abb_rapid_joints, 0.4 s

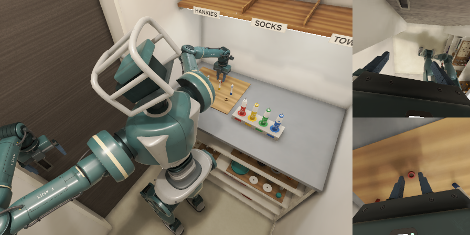R joints 88 34 113 70 -96 -69 -20, 250 -695 40, 0 1 -100, -99 -10 0, 36. L joints 24 103 -13 123 -74 93 -151, 312 402 251, 0 0 -100, 0 -100 0, 110. Torso joints 396. Base. Camera -375 241 943, 51 -40 -76, -69 -72 -9
T_ROB_R: MoveAbsJ [88.0,34.3,113.1,70.0,-96.1,-69.2,-19.5], vmax, fine, tool0;
T_ROB_R: g_MoveTo 36.5;
T_ROB_L: MoveAbsJ [24.3,103.1,-13.5,123.2,-73.8,92.7,-150.6], vmax, fine, tool0;
T_ROB_L: g_MoveTo 110.0;
Set_torso [395.6];
Set_base [0.0,0.0,0.0];

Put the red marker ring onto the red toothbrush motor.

T_ROB_R: MoveAbsJ [87.4,34.5,113.6,69.7,-95.7,-68.8,-19.7], vmax, fine, tool0;
T_ROB_L: MoveAbsJ [24.3,103.1,-13.4,123.2,-73.8,92.7,-150.6], vmax, fine, tool0;
Set_base [-0.2,0.1,0.0];
